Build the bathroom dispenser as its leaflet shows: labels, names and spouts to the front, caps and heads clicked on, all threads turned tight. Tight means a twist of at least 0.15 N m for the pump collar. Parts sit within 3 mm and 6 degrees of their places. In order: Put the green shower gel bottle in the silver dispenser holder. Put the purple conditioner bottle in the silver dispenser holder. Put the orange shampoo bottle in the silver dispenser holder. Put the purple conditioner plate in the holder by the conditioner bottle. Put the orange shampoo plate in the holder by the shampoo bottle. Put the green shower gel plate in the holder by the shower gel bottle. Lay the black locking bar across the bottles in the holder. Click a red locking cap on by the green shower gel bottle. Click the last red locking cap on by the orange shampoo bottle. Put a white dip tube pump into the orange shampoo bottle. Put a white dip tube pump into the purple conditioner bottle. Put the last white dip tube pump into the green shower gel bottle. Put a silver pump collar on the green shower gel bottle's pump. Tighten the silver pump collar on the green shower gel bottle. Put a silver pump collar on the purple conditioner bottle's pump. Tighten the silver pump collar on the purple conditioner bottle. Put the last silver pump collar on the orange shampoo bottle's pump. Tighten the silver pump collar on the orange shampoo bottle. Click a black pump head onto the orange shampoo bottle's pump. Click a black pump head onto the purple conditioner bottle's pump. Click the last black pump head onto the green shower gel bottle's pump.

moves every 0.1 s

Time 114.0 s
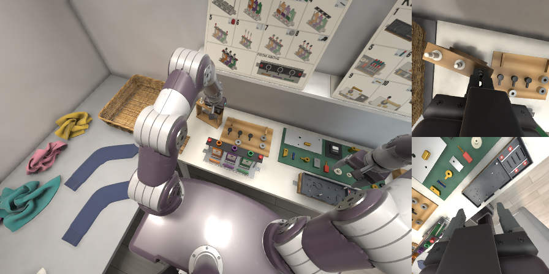C559 R632654301500600501560501420074e594546272 L515672396513594532593500462010e491565337

L499481499
L498470497504500498500
L497465494509500496500
L496467490511500495500
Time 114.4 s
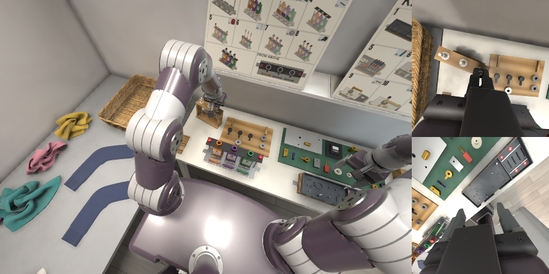C559 R632654301500600501560501420074e594546272 L515660395517590540593500462010e489557331

Re500499501 L495471488512500495500e488484470
L493475487513500495500
Re501500501 L493469486510500496500e484491461
Re501499501 L493458486e487475469
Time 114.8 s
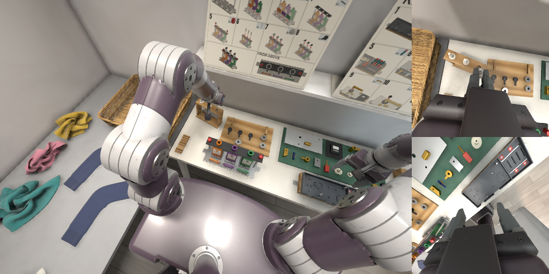C559 R632653301500600501560501420074e594545273 L512647390522582554593500462010e483550317

Re501501501 L493453481e490461476
L493456474
L496470462496503502500
L501484451492507504500
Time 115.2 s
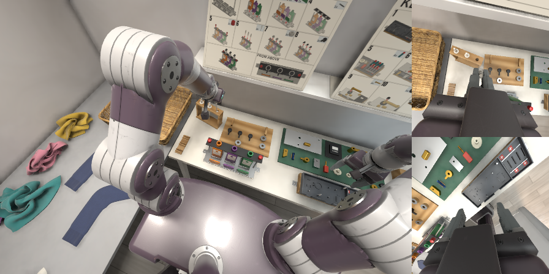C559 R632654301500600501560501420074e594547273 L511633377522583551592500460010e478538304

L505497444489510505500
L508505442488511505500
L509508446489511506500
L508509449490510506500
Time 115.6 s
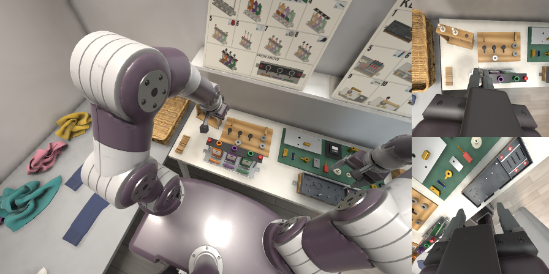C559 R632654301500600501560501420074e594547273 L514635355521591535585501447010e476534293

L506507459492508505500
L504504471494505503500
L502502484496503501500
L500501493
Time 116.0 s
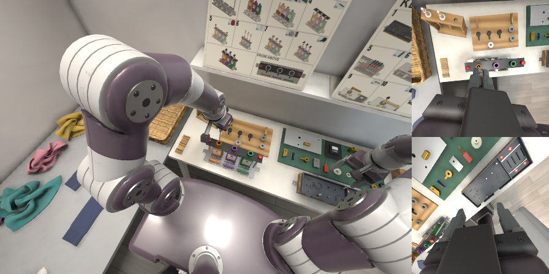C559 R632654301500600501560501420074e594547273 L516637345520594528581500441010e475533289

hold
hold
hold
Re497503498 L500504498e500505500
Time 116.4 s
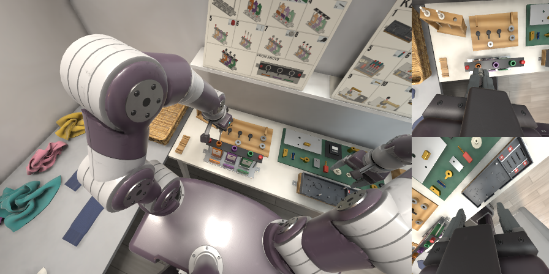C559 R632654301500600501560501420074e594546273 L516637344520594527581499441010e475533289

L500509496e502506501
L499510497e505504504
L499508498e506501507
L499506499e505501505
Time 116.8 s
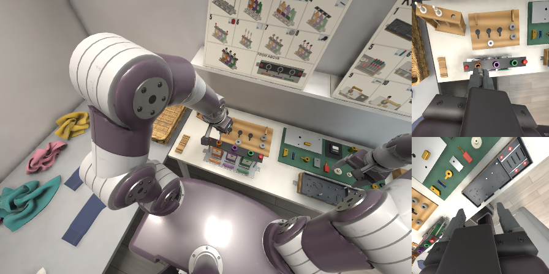C559 R632653301500600501560501420074e594546273 L516640344520594527581500441010e477534291

Le502501502
hold
hold
L498507499
L499516499
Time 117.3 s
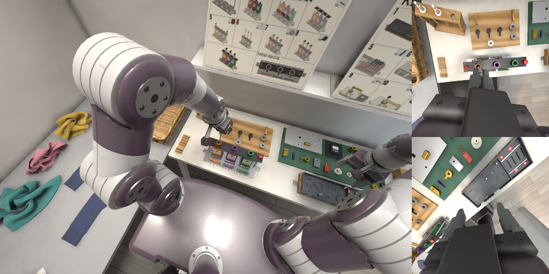C559 R632653301500600501560501420074e594546273 L516641344520594527581500441010e478534292

L499526499
L499532500
L499533499500500500500
Re500501500 L499528499e518512524
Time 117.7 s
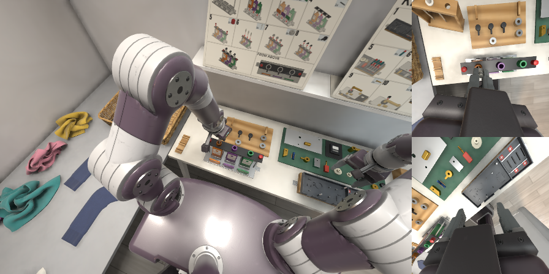C559 R632653301500600501560501420074e594546272 L516654344520594527581500441010e484539301

Re500502500 L499522499e516509521
L499517499e511509516
L499515499e508509511
L498514499e508510510
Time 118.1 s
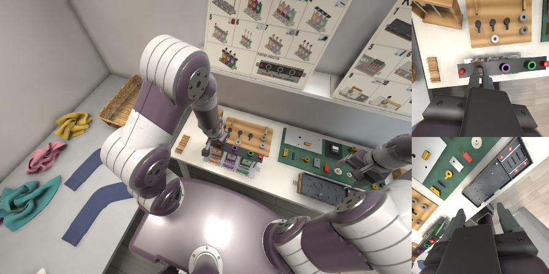C559 R632653301500600501560501420074e593547272 L516662344520594527581500441010e489543308

L499513499e508509510
L499512499e507508509
L499507499e504505505
L499502499e501502501
